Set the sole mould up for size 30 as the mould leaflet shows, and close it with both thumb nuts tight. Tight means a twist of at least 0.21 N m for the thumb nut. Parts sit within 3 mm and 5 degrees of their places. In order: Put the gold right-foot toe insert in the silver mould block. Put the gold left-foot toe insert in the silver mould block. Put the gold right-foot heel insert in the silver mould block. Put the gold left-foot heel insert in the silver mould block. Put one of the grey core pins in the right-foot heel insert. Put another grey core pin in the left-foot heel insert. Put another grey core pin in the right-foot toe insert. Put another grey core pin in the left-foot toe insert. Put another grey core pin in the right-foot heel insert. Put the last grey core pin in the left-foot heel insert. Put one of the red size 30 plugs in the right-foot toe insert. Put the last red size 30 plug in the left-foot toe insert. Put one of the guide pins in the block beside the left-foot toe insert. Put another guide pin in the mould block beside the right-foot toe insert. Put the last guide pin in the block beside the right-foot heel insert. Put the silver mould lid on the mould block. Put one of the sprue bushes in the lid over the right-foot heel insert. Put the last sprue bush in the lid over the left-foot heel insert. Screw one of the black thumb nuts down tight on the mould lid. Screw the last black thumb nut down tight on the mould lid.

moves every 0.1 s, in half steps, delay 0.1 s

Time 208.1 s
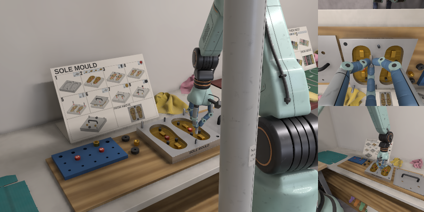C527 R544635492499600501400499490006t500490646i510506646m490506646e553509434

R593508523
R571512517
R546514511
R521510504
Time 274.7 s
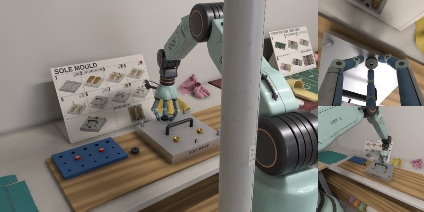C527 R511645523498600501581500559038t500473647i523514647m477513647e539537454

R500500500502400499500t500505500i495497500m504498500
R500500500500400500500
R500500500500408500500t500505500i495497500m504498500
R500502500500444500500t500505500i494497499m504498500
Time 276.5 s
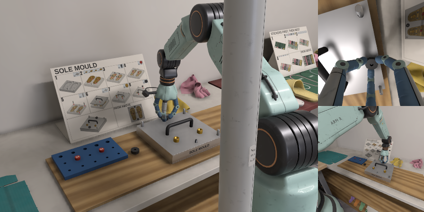C527 R511646523498600501519499598025t500481646i519509647m482511646e539537454

R498498501500534500500i475494488m517486489
R498498501
Ri473497488m515482490
hold
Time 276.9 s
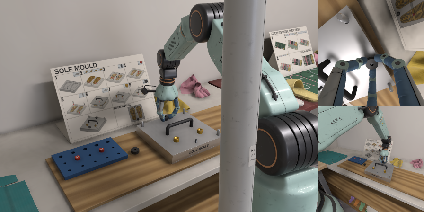C527 R511646523499600501543499590025t500481646i521505647m485514646e539537454

Ri473499488m514481489
hold
R500500500500504500500i472500488m514480489
R500500500500524500500
R500500500498546501500i472501488m513479489
R501500502498556501500i471502487
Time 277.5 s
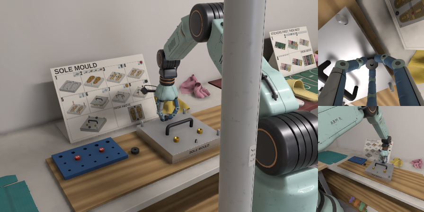C527 R511646523499600502549499587025t500481646i521506647m484514646e539537454

R503500501498560501500t501514493i471503487m513477488
R504500498500560500500t501514493i473505488m513475488
R504498498500560500500t501513493i473507489m512472487
R506498498498558501500
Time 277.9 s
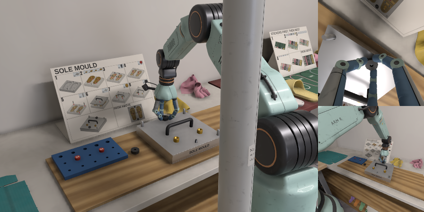C527 R511646523499600501579500561024t500482646i519501645m485517646e538537454

R503500497498558501500
R502500495500560500500
R501500493498556501500t501517492i475506490m509471488
R501498491498536501500
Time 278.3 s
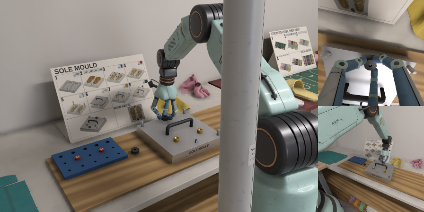C527 R511646524498600502597501523024t500480646i517503645m487518645e539537454

hold
Rt501515493
hold
hold
R503500492500488500500t501508497i488499495m507486495
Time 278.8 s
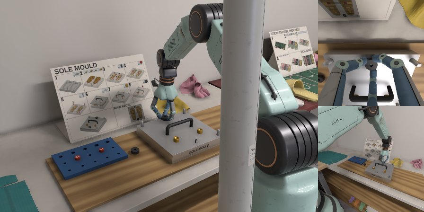C527 R511646524498600502600502509024t500481646i519502645m484516646e539537454

R503500492500476500500t500500499i499500500m501500500
R502498495499496498500t500498500i502501500m498501500
R502496495497520499500t500496500i503503500m496502500
R501492497498520501500t500494500i505507500m493501500
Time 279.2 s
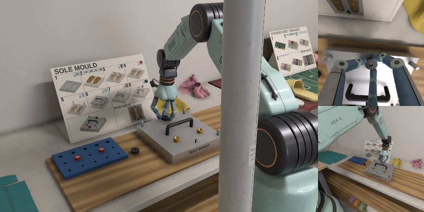C527 R511645523499600502599501516028t500479646i521501646m484517646e539537454

R502486499t500494500i504511500m494499500
R502476499i503510500m495498500
R499470498500496500500t500497500i501507500m497498500
R493480490500478500500i499504501
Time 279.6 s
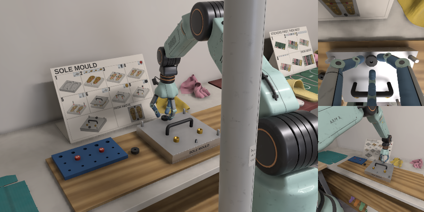C527 R511642523498600501600502508040t500473646i526511646m477516646e539535453

R487496480500456500500
R484502472500436500500m499499500
R479504466500422500500
R478504464500418500500
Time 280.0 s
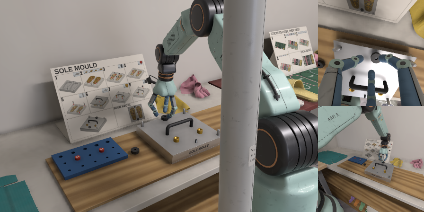C527 R509640519498600501593501537042t500471646i525515647m476515646e538532451

R480504463500418500500
R480504463500418500500
R478506464499418498500
R478506464500418500500
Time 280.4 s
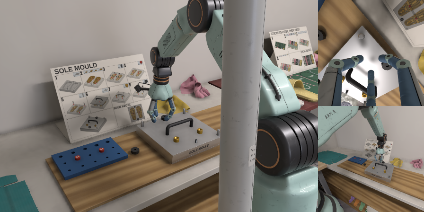C527 R504641511498600500555501584042t500471646i525515647m475514646e536529447

R478504464500418500500
R480504463500418500500
R478504464500418500500
R480504463500418500500
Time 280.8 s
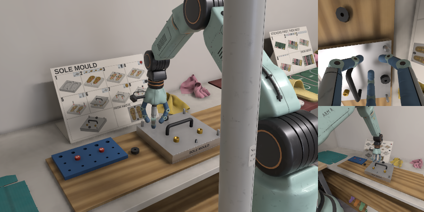C527 R500642503499600500496500600042t500471646i525515647m475514646e533526444

R480504463500418500500
R478506464500420500500
R478506464500418500500
R478504464500418500500
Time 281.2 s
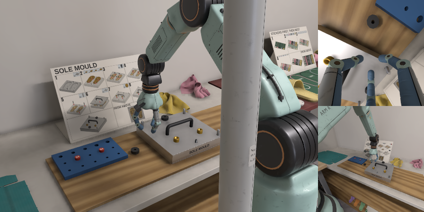C527 R495643495499600500439500579042t500471646i525515647m475514646e531524440

R480504463502418499500
R480504463502418499500
R478506464500418500500
R478506464500418500500
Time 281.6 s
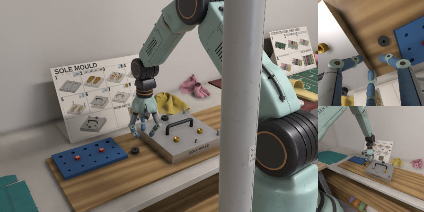C527 R491644487500600501404499529042t500471646i525515647m475514646e528522437

R480506465500420500500
R480510465500420500500
R481512467500426500500
R484514474500444500500
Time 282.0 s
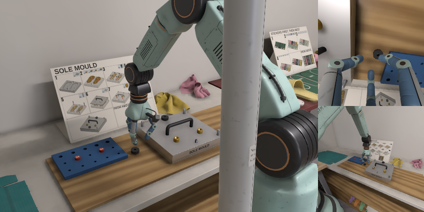C527 R486646479499600501405500469042t500471646i525515647m475514646e526521433

R491516484500464500500
R495510493500482500500
hold
R500500500
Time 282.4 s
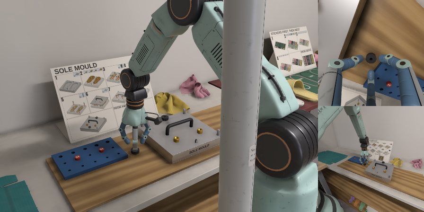C527 R484649476500600501419500442042t500471646i525515647m475514646e524522433

R500500500500500500500
R500504500t500499500i499499499
R499516498t500503500i494497498m504497499
R501528497t500502501i499499500m501499501
R502528499t500504499i495497498m505497498
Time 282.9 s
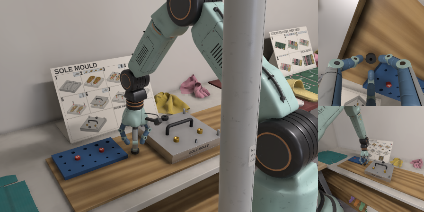C527 R484650475500600501419500442040t500471646i524514646m476514646e523523433

R500522500t500503501i498499501m503499501
R500514500t500505500i497498501m504498500
R500508500i498499501
Rt500505500i496498500m504498500
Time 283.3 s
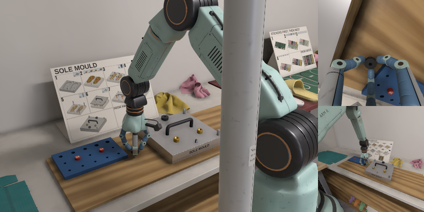C527 R484655475500600501419500442032t500476647i520512646m479512646e522526435

R500500500t500500499i496498500m499500500
Rt500501500i499500500m500499500
Rt500506498i494496497m507496497
Rt500510496i490494494m513493494
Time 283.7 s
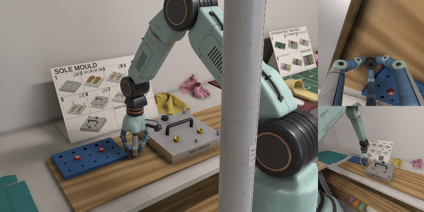C527 R484655475499600501419500442029t500477647i518511647m479512647e522526435

Rt500510496i489493494m513493494
hold
R501502502
Ri490494495
R500500500
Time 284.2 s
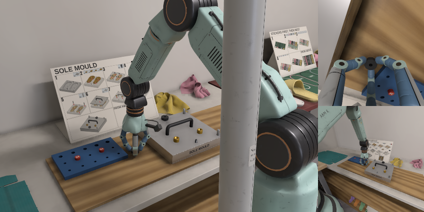C527 R484656475499600501419500442026t500479646i518510646m481511646e522526435

hold
Rm511492495
R500498500
R500492500
R500484500
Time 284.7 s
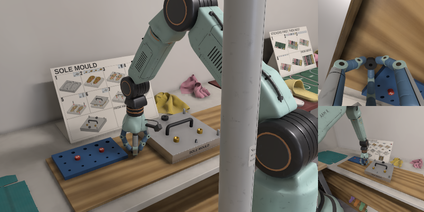C527 R484655475500600501419500442026t500479646i517510646m481511646e522526435

R500476500
R503466501
R507454501500496500500
R523442503500488500500
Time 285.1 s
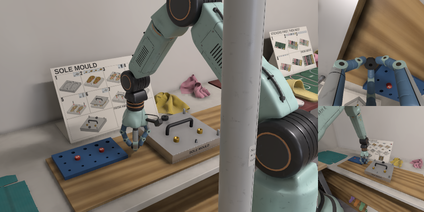C527 R484649476499600501419500441026t500479646i517510646m481511646e523523433

R548434505499474498500
R573442508499462498500
R590460511500452500500i489494495m512492494
R600478514500448500500t500511495i488493494m514491493
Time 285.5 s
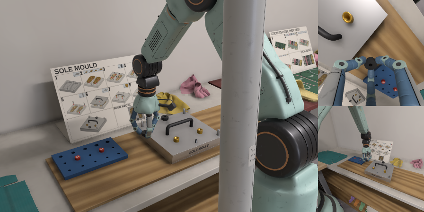C527 R496636477499600501434500425026t500479646i517510646m481511646e532513429

R604492514499446498500t500512495i486492493m516491492
R603498512501446497500t500513494m516490491
R603500512501444497500i485492493
R599504512499446498500
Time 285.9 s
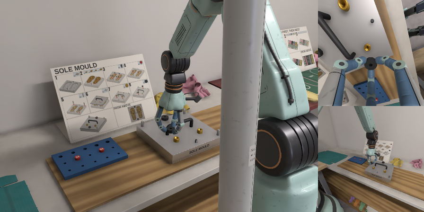C527 R519635480499600501469501405026t500479646i517510646m481511646e543508428

R597506513499448498500
R583510510499456498500
R555514507501470497500
R529514503501482497500
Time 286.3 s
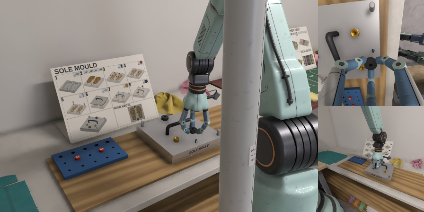C527 R538636482499600500503500400025t500479646i517510646m481511646e551506429

R510506502t500510496i488493494m514491494
Rt500508497i490494495m511493495
hold
hold
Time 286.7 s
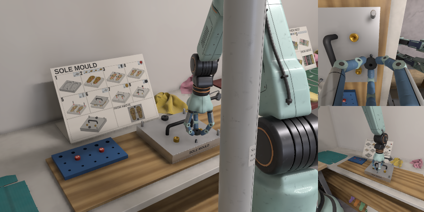C527 R540638483500600501508501400026t500479646i517510646m481511646e552507431

R497510497
R496518495503500501500
R498520494
R499518498
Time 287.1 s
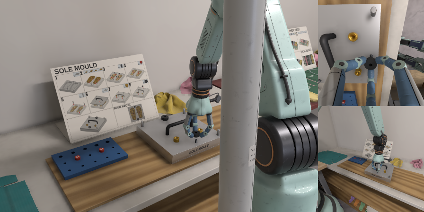C527 R539640482500600502508502400026t500479646i517510646m481511646e552507431

R500516500
R500512500
R500508500
R500508500
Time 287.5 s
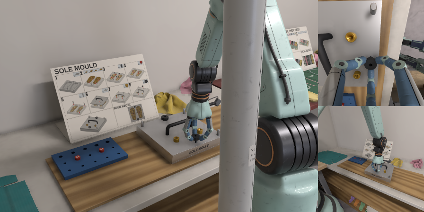C527 R539643482500600502508502400026t500479646i517510646m481511646e551509433

R500510500t500509496m513492494
R500512500t500511496i489493495m514491493
Rt500512495i487492494m516490492
Ri487491493m517490491
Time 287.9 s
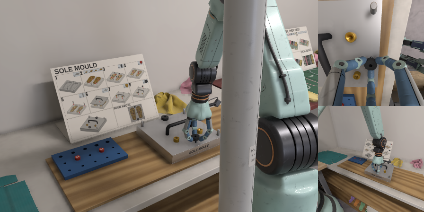C527 R539644482500600502508502400025t500479646i517510645m481511646e551510434

hold
hold
R500502500
R500492500
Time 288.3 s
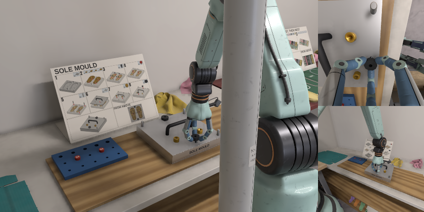C527 R539644482500600502508502400025t500479646i517510645m481511646e551510434

R500482500
R500474500t499511495i489494495m514491493
R500474500t499509497i491496497m511492495
R502480499
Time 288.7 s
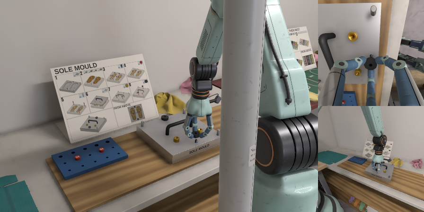C527 R539640482500600502508502400026t500479646i517510646m481511646e551508432

R501488502i491495496
Rt499509496
R500500500498500501500
hold
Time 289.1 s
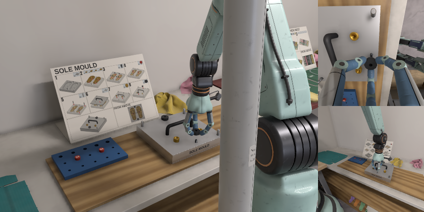C527 R539638482500600502508502400026t500479646i517510646m481511646e552506430

hold
R502510499500502500500
R503520501
R501524502
